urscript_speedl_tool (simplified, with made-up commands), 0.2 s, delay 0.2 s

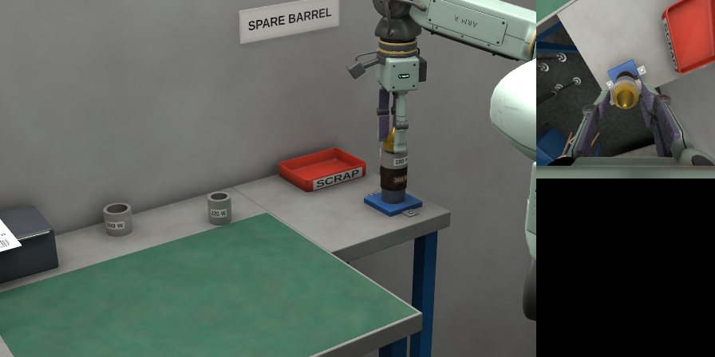R 204 538 1408, 0 100 0, -13 0 99, 49. Base. Camera 668, -1 40 92, 100 3 0

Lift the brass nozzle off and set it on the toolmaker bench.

speedl(in_tool([0.000, 0.000, 0.000, 0.00, 0.00, 2.25]), a=5)
rq_move(151)
set_base([0.000, 0.000, 0.00])
